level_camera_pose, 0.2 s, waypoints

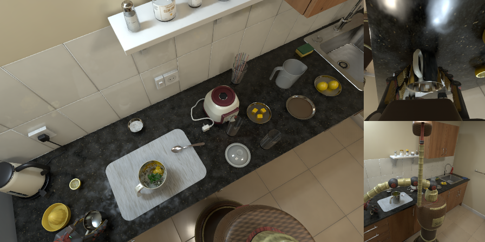R -450 1012 -28, 31 82 49, -85 1 53, 79. Base. Camera 1062, -5 90 42, 100 5 0
R387753243531582549415501553079 B500500500

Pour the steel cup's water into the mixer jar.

R387746243531582549415501553070
